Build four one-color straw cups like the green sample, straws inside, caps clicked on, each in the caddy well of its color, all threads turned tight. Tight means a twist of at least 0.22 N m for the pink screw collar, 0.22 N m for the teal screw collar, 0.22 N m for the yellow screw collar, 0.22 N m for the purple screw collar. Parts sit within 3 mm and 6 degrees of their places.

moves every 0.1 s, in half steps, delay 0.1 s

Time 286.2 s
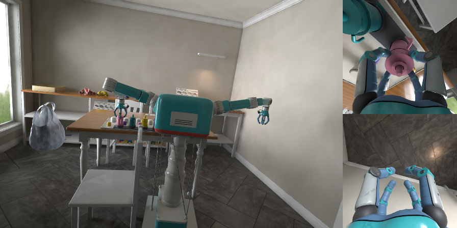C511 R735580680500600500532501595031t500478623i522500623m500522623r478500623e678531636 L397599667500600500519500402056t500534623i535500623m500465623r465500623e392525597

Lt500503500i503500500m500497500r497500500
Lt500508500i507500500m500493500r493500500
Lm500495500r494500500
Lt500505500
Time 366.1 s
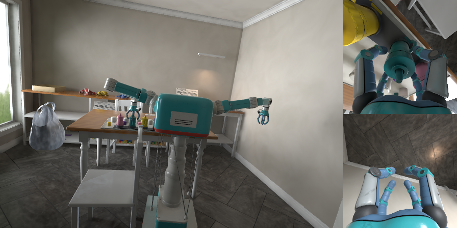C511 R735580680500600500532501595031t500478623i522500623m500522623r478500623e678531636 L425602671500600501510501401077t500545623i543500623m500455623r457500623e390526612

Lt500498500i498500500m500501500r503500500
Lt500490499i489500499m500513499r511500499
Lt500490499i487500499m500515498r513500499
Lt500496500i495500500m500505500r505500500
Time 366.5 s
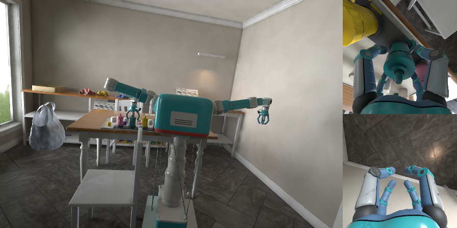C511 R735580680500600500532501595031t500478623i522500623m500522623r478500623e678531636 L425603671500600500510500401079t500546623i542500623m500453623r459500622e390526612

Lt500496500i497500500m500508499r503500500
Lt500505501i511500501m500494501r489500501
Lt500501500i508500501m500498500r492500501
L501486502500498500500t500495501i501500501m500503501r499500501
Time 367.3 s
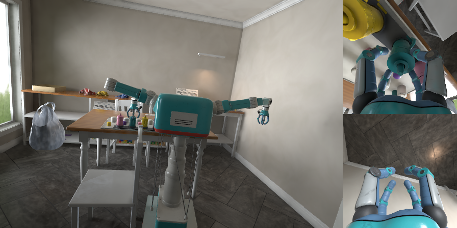C511 R735580680500600500532501595031t500478623i522500623m500522623r478500623e678531636 L426597673500600500519500402059t500537623i540500623m500464623r460500624e390525613

L535480579499420498500t500473489i460500483m500537482r540500482
L536506581500416500500t500471486i459500478m500539477r541500477
L534532577500418500500t500512504i513500505m500484505r487500505e536474604
L528554560500436500500t500522509e535486589
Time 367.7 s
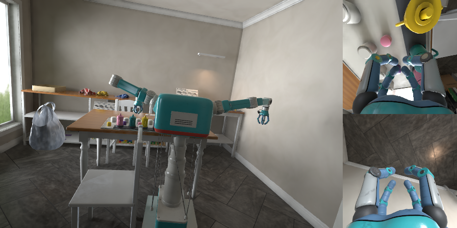C511 R735580680500600500532501595031t500478623i522500623m500522623r478500623e679531635 L434593690500600500570500428005t500512614i508500611m500494611r492500611e394518633

L517564538502460499500e526502567
L508560516502478499500
L501542504
L500522500
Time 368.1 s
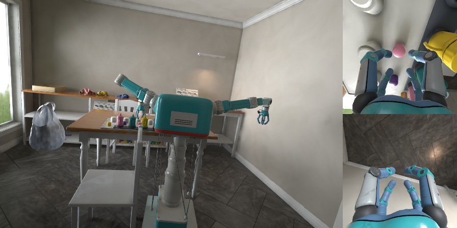C511 R735580680500600500532501595031t500478623i522500623m500522623r478500623e679531635 L438606699500600500590500456052t500533623i532500623m500468623r468500623e400517649

L500508500
hold
hold
hold
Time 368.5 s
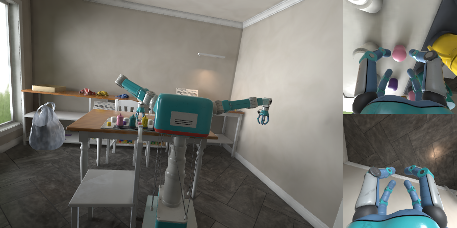C511 R735580680500600499532501595031t500478623i522500623m500522623r478500623e678531636 L438610700500600500590500457055t500534623i534500623m500466623r466500623e400518650

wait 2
L502510499
L503524501
L501532502
L500534500
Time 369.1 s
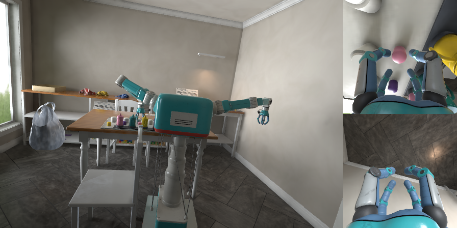C511 R735580680500600500532501595031t500478623i522500623m500522623r478500623e678531636 L438612700500600500590500457055t500534623i534500623m500466623r466500623e401519652

L499528498
L499522498
hold
L499502498
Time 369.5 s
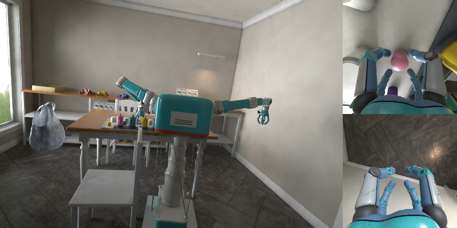C511 R735580680500600499532501595031t500478623i522500623m500522623r478500623e678531636 L438619700500600500590500457055t500534623i534500623m500466623r466500623e402522655

hold
Lt500495500i495500500m500504500r505500500
hold
Lt500495500m500504500r505500500
Lt500495500i495500500m500504500r505500500
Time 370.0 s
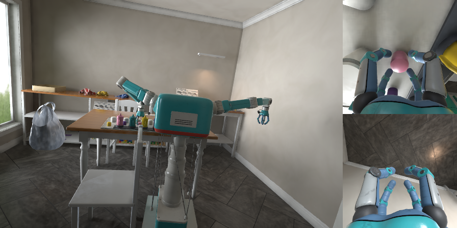C511 R735580680500600499532501595031t500478623i522500623m500522623r478500623e678531636 L438620700500600500590500457049t500531623i531500623m500468623r469500623e402522655

Lt500495500i495500500m500504500r505500500
Lt500495500m500504500r505500500
Lt500495500i495500500m500504500r505500500
Lt500495500i495500500m500504500r505500500
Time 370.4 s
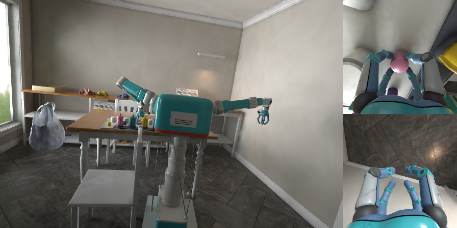C511 R735580680500600499532501595031t500478623i522500623m500522623r478500623e678531636 L438620700500600500590500457038t500524623i526500623m500473623r475500623e402522655

Lt500499500i499500500m500504500r501500500
Lt500493497i491500496m500508497r510500496
Lt500481490i473500486m500526487r527500485
Lt500470481i461500472m500538474r540500471
Lt500469479i459500468m500541470r542500467
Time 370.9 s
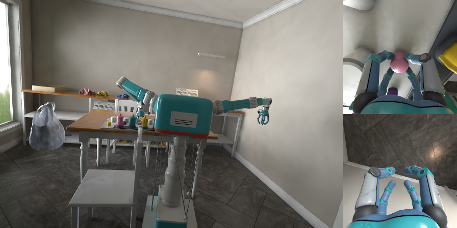C511 R735580680500600499532501595031t500478623i522500623m500522623r478500623e678531636 L438620700500600500590500457034t500522623i524500623m500475623r477500623e402522655

Lr541500468
Li460500469
hold
hold
L499480498500498500500
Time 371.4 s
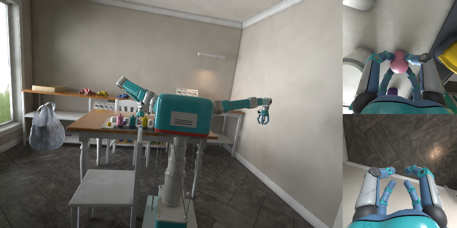C511 R735580680500600499532501595031t500478623i522500623m500522623r478500623e678531636 L438620700500600500590500457031t500521622i523500622m500476622r478500622e402522655

L497460497
L490434491499492498500
L478416481499484496500
L459414467498472494500
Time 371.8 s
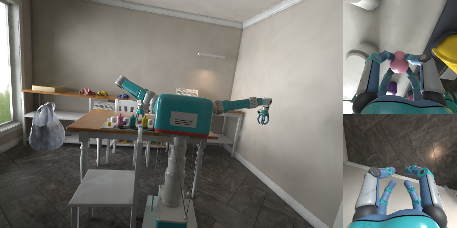C511 R735580680500600499532501595031t500478623i522500623m500522623r478500623e678531636 L437612699501600500591499460031t500521622i523500622m500476622r478500622e400519650

L444418455497460493500
L431430445497450493500
L424442437495444491500
L421448434492442490500
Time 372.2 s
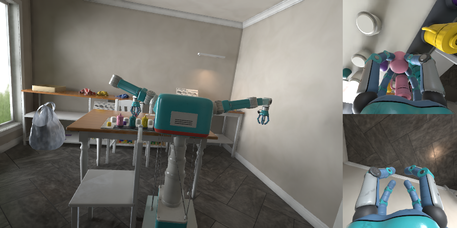C511 R735580680500600499532501595031t500478623i522500623m500522623r478500623e678531636 L424593688507600499600493493031t500521622i523500622m500476622r478500622e391521621

L419452435492442490500e490542399
L419460435490442491500e497546409
L421470436490444491500e503540430
L432492447491452493500e506526448
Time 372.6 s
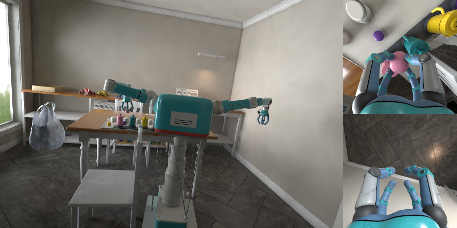C511 R735580680500600499532501595031t500478623i522500623m500522623r478500623e678531636 L406583674515599498592487537031t500521622i523500622m500476622r478500622e390531601

L450514459492462495500e505520464
L472522477495478498500
L488522492
L497514497
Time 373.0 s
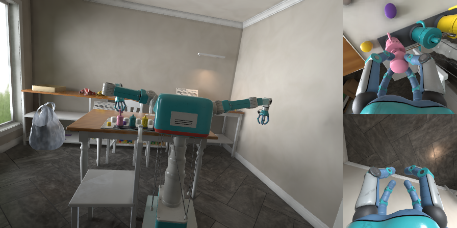C511 R735580680500600500532501595031t500478623i522500623m500522623r478500623e678531636 L397586667519598497580486558031t500521622i523500622m500476622r478500622e391534596

L499504498498500501500
hold
hold
hold
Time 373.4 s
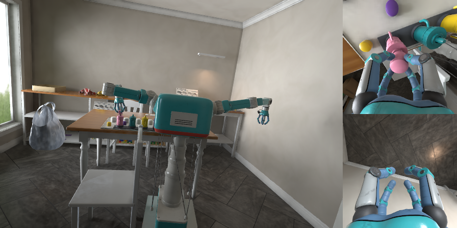C511 R735580680500600499532501595031t500478623i522500623m500522623r478500623e678531636 L396588667519598496580487558031t500521622i523500622m500476622r478500622e391533596

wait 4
L501498502
hold
hold
hold
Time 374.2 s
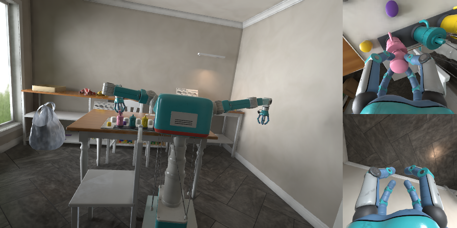C511 R735580680500600499532501595031t500478623i522500623m500522623r478500623e678531636 L396588667519598496580487558031t500521622i523500622m500476622r478500622e391533596

L496502501
L494506502
L496508501
L498508501
L498508501
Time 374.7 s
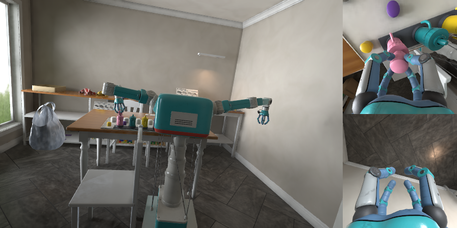C511 R735580680500600500532501595031t500478623i522500623m500522623r478500623e678531636 L396589667519598496580487558031t500521622i523500622m500476622r478500622e391533597

L500506500
L504504499
L507502497501500502500
L507500497504500509500
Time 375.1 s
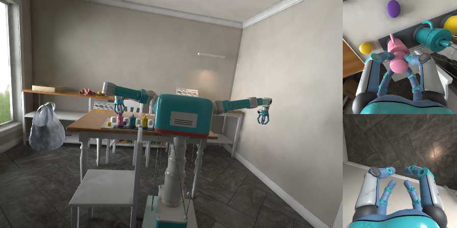C511 R735580680500600500532501595031t500478623i522500623m500522623r478500623e678531636 L396591668519598496580487558031t500521622i523500622m500476622r478500622e391533597

L507500497504500520500
L508502499505500524500
L506504500504500522500
L502508499503500514500
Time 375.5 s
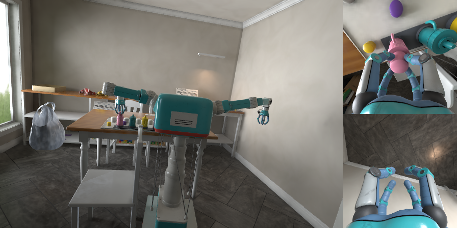C511 R735580680500600500532501595031t500478623i522500623m500522623r478500623e678531636 L397591667506600499581495558031t500521622i523500622m500476622r478500622e391533595

L500516500
L499522498
L497528499e499508503
L497528499497500499500
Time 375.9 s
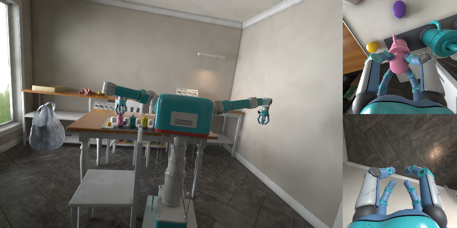C511 R735580680499600500532500595031t500478623i522500623m500522623r478500623e678531636 L397592667500600501581500558031t500521622i523500622m500476622r478500622e391532595

L497524499
L497514499
L497502499
L497492499
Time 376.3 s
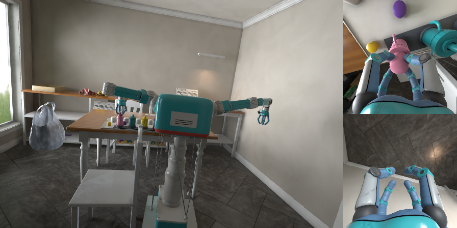C511 R735580680499600500532501595031t500478623i522500623m500522623r478500623e678531636 L397592667500600501582500558031t500521622i523500622m500476621r478500622e391533595

L499484498
hold
L500492500
hold
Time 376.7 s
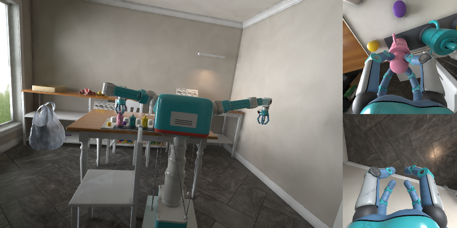C511 R735580680500600500532501595031t500478623i522500623m500522623r478500623e678531636 L397590667500600500581500558031t500521622i523500622m500476622r478500622e391533595

L500496500
hold
hold
hold
L500502500500494500500
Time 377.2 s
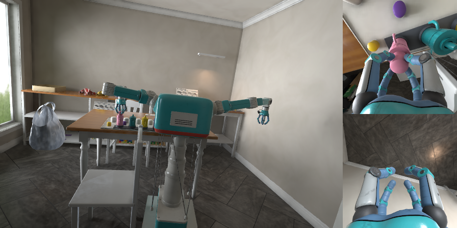C511 R735580680500600500532501595031t500478623i522500623m500522623r478500623e678531636 L397590667500600500581500558031t500521622i523500622m500476622r478500622e391533595

L500508500500490500500
L500510500
L499508498
L499504498
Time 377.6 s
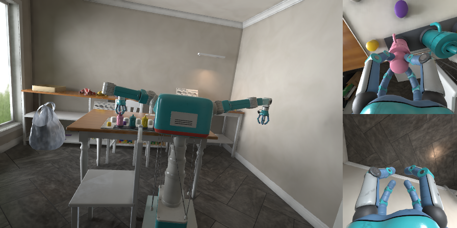C511 R735580680500600500532501595031t500478623i522500623m500522623r478500623e678531636 L397592668500600500579500562031t500521622i523500622m500476622r478500622e391533595

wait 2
Lt500484492i476500488m500523489r524500488
Lt500501500i499500500m500501500r501500500
Lt500501500i501500500m500499500r499500500
Lt500502500i502500500m500498500r498500500
Lt500503500i503500500m500497500r498500500
Lt500508500i508500500m500492500r492500500
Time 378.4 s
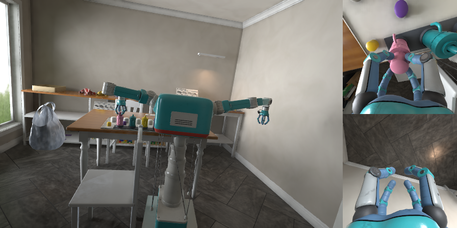C511 R735580680500600499532501595031t500478623i522500623m500522623r478500623e678531636 L397592667500600500579500562037t500524622i525500622m500474622r475500623e391533595

Lt500510500i509500500m500491500r490500500
Lt500508501i507500501m500494501r492500501
hold
hold
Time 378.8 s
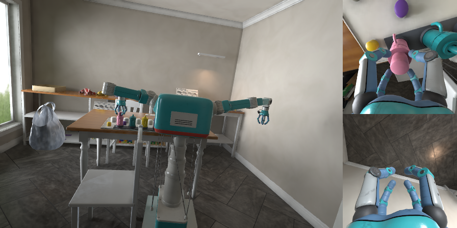C511 R735580680500600500532501595031t500478623i522500623m500522623r478500623e678531636 L397593667500600500579500561055t500534623i534500623m500466623r465500624e391533595

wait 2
L502482499r501500500
L499464498
L489444500500504500500e499506498
L471436503500510500500
